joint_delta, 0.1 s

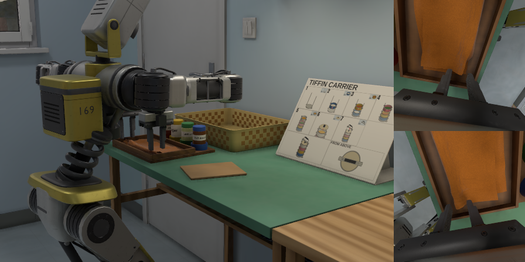R joints 86 -1 -93 105 -95 87 24, 288 87 48, 1 2 -100, 99 -13 1, 34. L joints 77 82 -83 130 -94 86 -50, 317 313 48, 0 -2 -100, -99 14 0, 34. Torso joints 333. Base. Camera -709 -1252 446, 65 73 -20, 75 -66 -1

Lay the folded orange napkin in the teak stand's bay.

R526500533502534524501500 L529502532503543545500500 B500500500
